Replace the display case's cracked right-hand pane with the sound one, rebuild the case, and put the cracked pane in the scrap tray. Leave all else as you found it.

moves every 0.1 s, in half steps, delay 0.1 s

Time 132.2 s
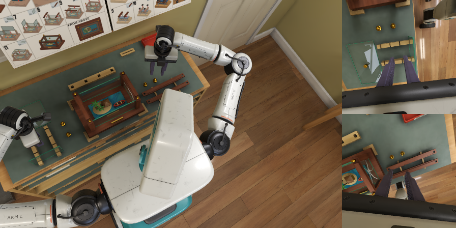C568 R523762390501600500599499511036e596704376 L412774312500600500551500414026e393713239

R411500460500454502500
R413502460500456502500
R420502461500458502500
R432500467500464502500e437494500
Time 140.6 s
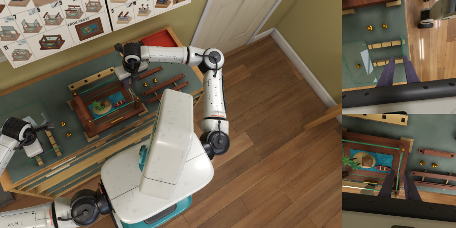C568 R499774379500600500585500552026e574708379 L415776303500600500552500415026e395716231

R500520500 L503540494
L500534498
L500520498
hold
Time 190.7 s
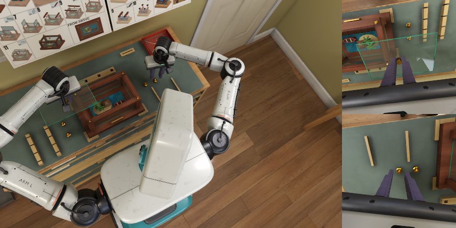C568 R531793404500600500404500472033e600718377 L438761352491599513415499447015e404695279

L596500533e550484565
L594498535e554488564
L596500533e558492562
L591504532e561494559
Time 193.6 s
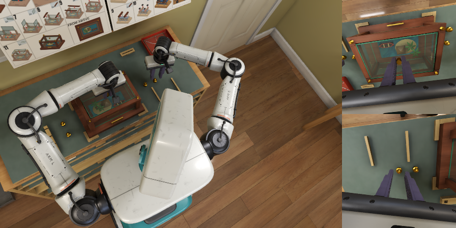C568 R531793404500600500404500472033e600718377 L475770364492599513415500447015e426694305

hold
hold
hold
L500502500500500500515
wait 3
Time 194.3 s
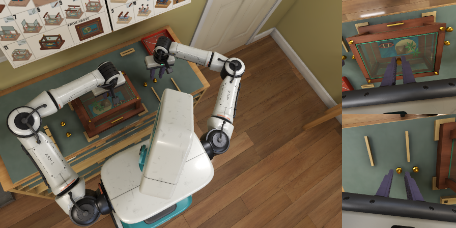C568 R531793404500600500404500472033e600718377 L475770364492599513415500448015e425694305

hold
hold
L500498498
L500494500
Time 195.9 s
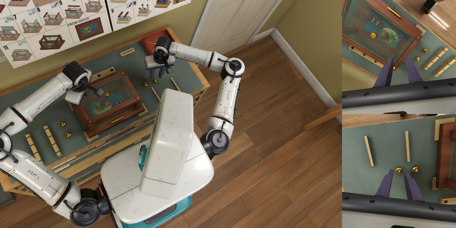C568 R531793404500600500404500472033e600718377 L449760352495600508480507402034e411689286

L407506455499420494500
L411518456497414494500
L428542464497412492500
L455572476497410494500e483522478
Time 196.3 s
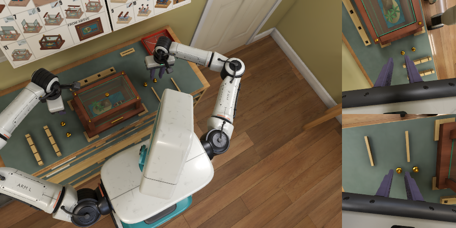C568 R531793404500600500404500472033e600718377 L428764341498600505549505413034e401694269

L478594487497412496500e490522499
L493602495497418496500e494528513
L498598500496428497500
L500584500498438498500
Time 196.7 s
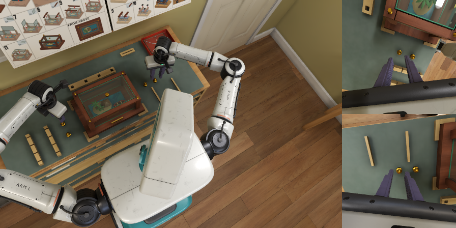C568 R531793404500600500404500472033e600718377 L425783339500600501588501452034e400698270

L502558500500456498500
L502526500500480500500
L500504500
L500498500500500500500
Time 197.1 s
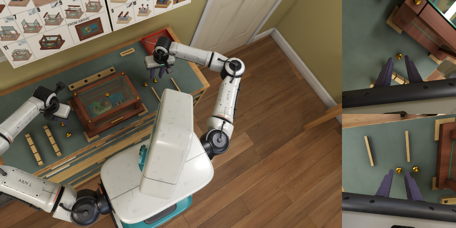C568 R531793404500600500404500472033e600718377 L425793339500600500597500477034e399702273

hold
R500512500 L500512500
R500534500 L500532500
R500548500 L500546500
R500546502 L500546500
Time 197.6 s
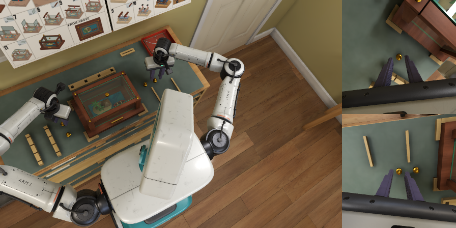C568 R531798404500600500404500472033e600720377 L425798339500600500597500477034e399705274

R500534500 L500534500
L500516500
hold
hold
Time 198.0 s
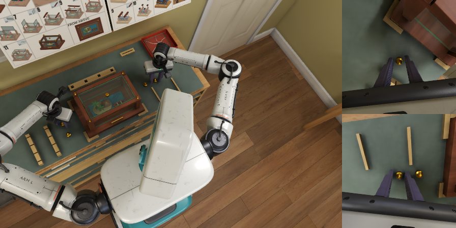C568 R531804404500600500404500472033e599722377 L425804339500600500597500477034e399707275

R500500500502500500467 L500498500500500500466
hold
hold
hold
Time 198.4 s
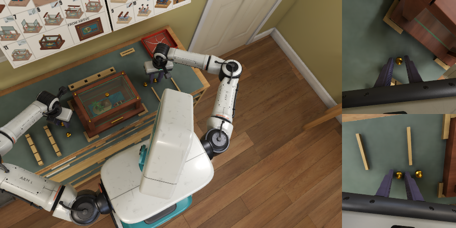C568 R531804404500600501404500472033e599722377 L425804339500600500597500477024e399707275

hold
hold
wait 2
R500492500 L500494500
R500484500 L500486500
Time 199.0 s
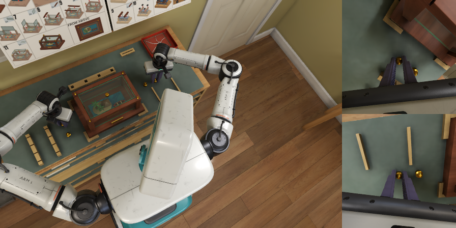C568 R531804404500600500404500472019e599722377 L425804339500600500597500477018e399707275

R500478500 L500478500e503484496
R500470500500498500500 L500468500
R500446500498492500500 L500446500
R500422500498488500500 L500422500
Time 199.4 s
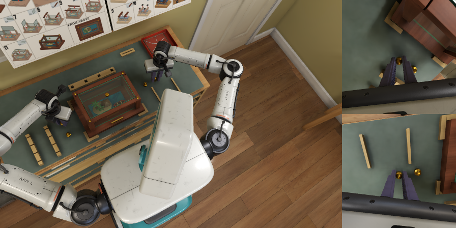C568 R531798404500600500405500470019e600719377 L425797339500600500597500477018e399703273

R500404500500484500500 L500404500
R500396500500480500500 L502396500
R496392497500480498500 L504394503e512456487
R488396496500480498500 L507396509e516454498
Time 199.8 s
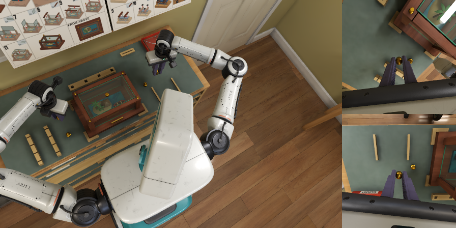C568 R531779404499600500408499460019e601713376 L425779340500600500597500477018e400697270

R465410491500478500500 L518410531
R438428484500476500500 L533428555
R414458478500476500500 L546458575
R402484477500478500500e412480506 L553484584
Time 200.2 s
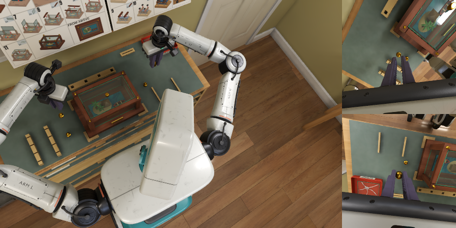C568 R521758402500600500418500443019e588704377 L431758348500600500597500477000e408688280

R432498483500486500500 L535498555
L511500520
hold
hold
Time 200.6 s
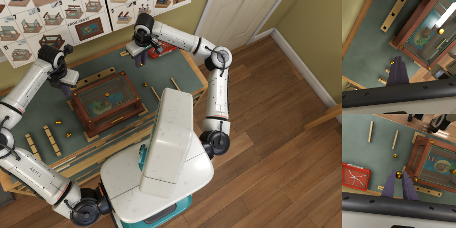C568 R509757399500600500423500436019e580702378 L437757358500600499597500477000e413688287

hold
L496502497500494500534
L484502482500468500500
L468506465500438500500
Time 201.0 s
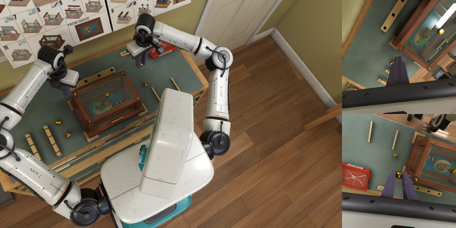C568 R509757399500600500423500436019e581702378 L436757357500600500598500478000e412688286

L452510451500412500500
L445514444500398500500
L447522446499394496500e474498438
L452534453497392490500e475508442
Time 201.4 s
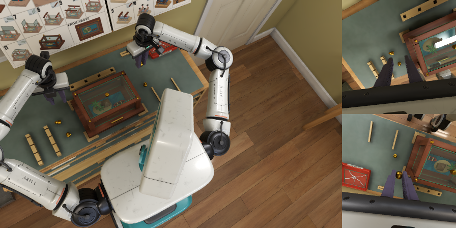C568 R509757399500600500423500436019e581702378 L426760346501600500588499547034e405687272

L458554464497392479500e466538449
L465576475496396471500e460564454
R498498500 L475592489491408464500e468566471
L484596500489420460500e478560487
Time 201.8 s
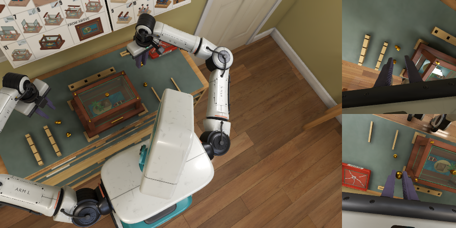C568 R509757399500600500423500436019e581702378 L418771340514599503536492593034e399695264

L489588507489432462500e482560496
L491572505488448466500e486560496
L494542501492470481500e492540499
Le497516496
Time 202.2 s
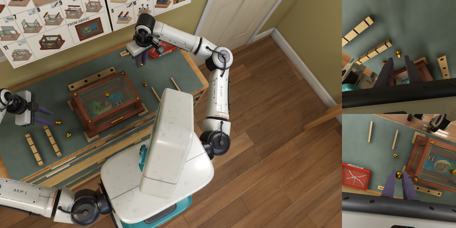C568 R509757399500600500423500436019e580702378 L415790340539592508483499598034e395708262

hold
L502500500
L502504500502502500500
L508516501502506500500
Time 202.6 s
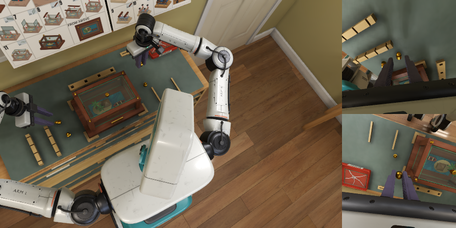C568 R509757399500600500423500436019e580702378 L415792340541591509478500598034e395710262

L516528502500512500500
L520536503500510500500
L520538505500506500500
L516534502500504500500
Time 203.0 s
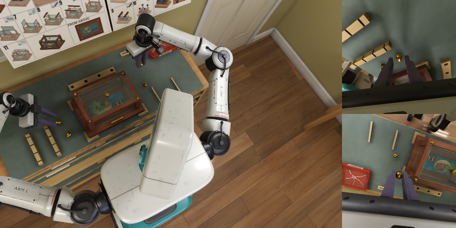C568 R509757399500600500423500436019e580702378 L418797340542591507484500599034e395712265

L512526502
L506514501
hold
hold
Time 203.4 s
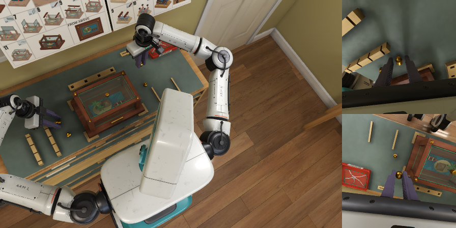C568 R509757399500600500423500436019e580702378 L420803341542591506486500599034e395714267

L500500500500500500466
hold
hold
hold
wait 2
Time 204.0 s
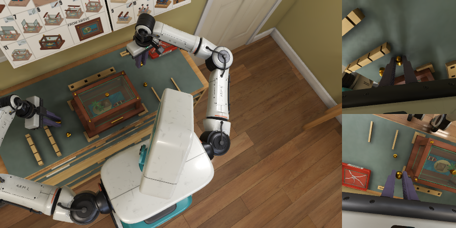C568 R509757399500600500423500436019e580702378 L420803341542591506486500599019e395714267

hold
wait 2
Le495526489
Le494540485
Le494540485
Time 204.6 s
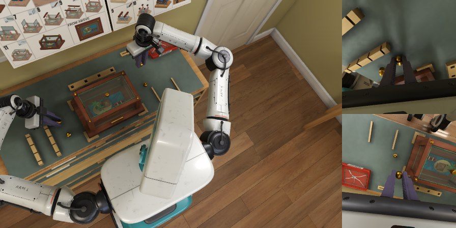C568 R509757399500600500423500436019e580702378 L420803341542591506486500599019e395717266

Re500502500 Le498540488
Le499538492
Le501540492
Le501540490
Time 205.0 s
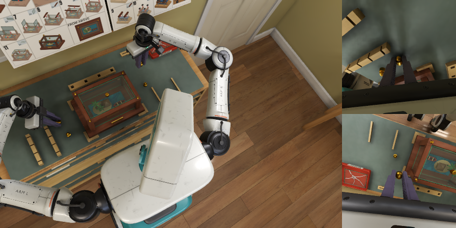C568 R509757399500600500423500436019e580702378 L420803341542591506486500599019e394728263

Le503540492
Le505542495
Le506540497
Le508544497
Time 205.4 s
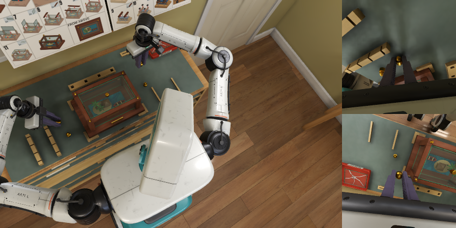C568 R509757399500600500423500436019e580702378 L420803341542591506486500599019e395736262

L500500500e510544499
Le510538499
Le512540502
Le516544504
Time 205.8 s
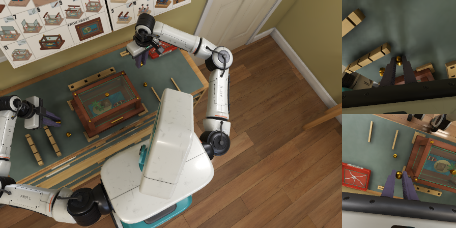C568 R509757399500600500423500436019e580703378 L420803341542591506486500599019e397746262

Le517544506
Le521544509
Le523546509
Le525544511
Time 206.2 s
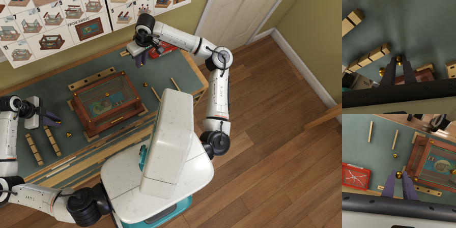C568 R509757399500600500423500436019e580702378 L420803341542591506486500599019e402755263

Le528544516
L500500502e530542518
L500496500e518524513
L500488500e501500504
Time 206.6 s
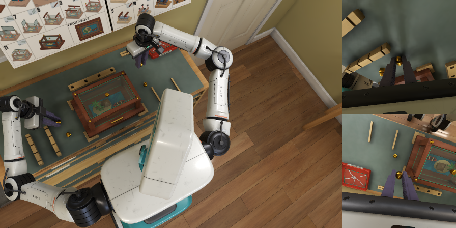C568 R509757399500600500423500436019e580702378 L420803341542590506486500599019e407763266

L500478500e488482498
L500472500502500500500e483474494
L499466504519512509500e481478477
L497464510540530519500
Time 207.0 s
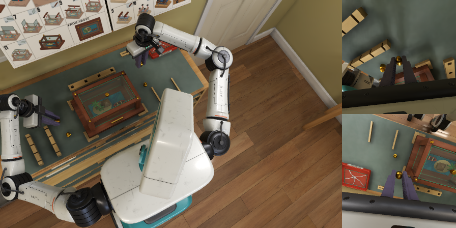C568 R509757399500600500423500436019e580702378 L420797341540591510490494599019e404759264

L496470512554544531500
L498478514561552539500
L498486514562554547500
L496488516560554552500
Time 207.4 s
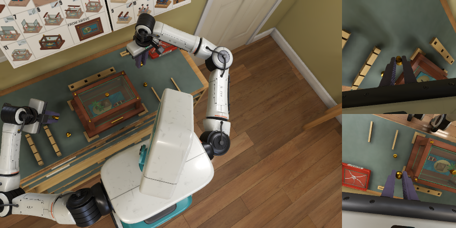C568 R509757399500600500423500436019e580703378 L419792344522590539533456584019e402758248

L496488516557552560500
L496490516554548564500
L498494514549546569500
L496496514547542573500
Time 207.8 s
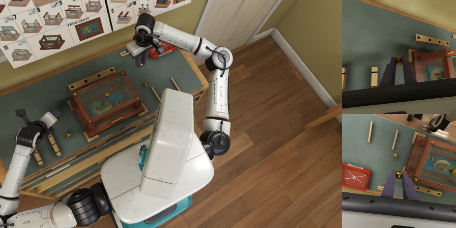C568 R509757399500600500423500436019e580703378 L419790347504576565575455548019e402756233

L498508514544536575500e526508439
L500524512541530574500e552554446
L501536506527520554500e562572462
L498542502511508526500e553562479
